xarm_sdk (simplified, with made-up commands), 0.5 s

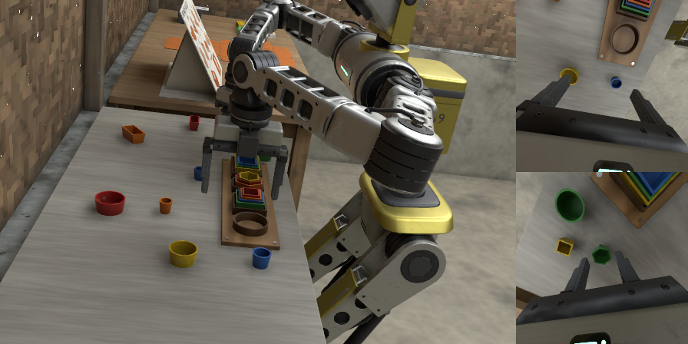R 319 -199 47, 0 0 -100, 59 81 0, 48. L 320 292 131, 0 0 -100, -100 0 0, 110. Base. Camera 399 1233 581, -10 -91 -40, -99 5 14
right.set_servo_cartesian([319.0, -199.0, 47.2, 179.9, 0.2, 143.8])
right.set_gripper_position(370)
left.set_servo_cartesian([319.5, 291.6, 131.4, 179.7, 0.0, -90.1])
left.set_gripper_position(847)
base.move(0.0, 0.0, 0.0)

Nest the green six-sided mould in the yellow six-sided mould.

right.set_servo_cartesian([319.6, -198.2, 34.3, 179.9, 0.3, 143.4])
left.set_servo_cartesian([319.7, 291.6, 131.2, 179.7, 0.0, -90.1])
base.move(-0.1, 0.0, 0.0)
